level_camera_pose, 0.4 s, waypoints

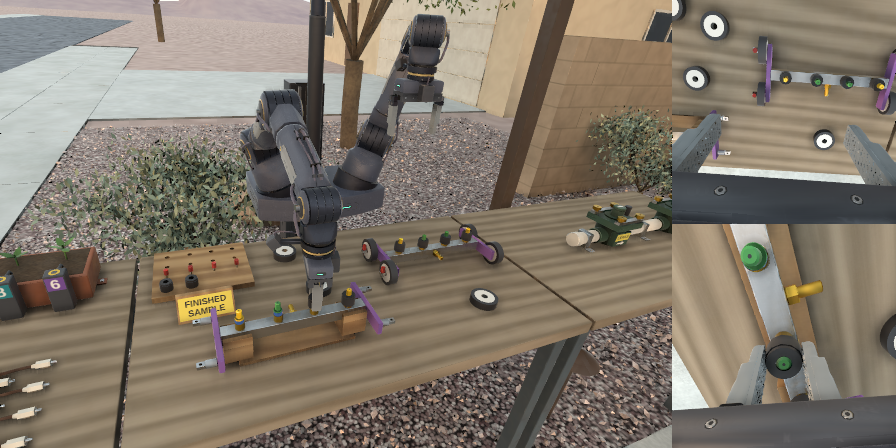R -11 532 646, 0 100 0, -18 0 98, 31. L 208 234 964, 0 100 0, 94 0 35, 110. Base. Camera 641, 3 47 88, 100 -6 0
R497633412500600500482500598031 L552558491500600500594500535110 B500500500

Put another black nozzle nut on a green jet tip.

R497634411500600500482500598000 B501500500
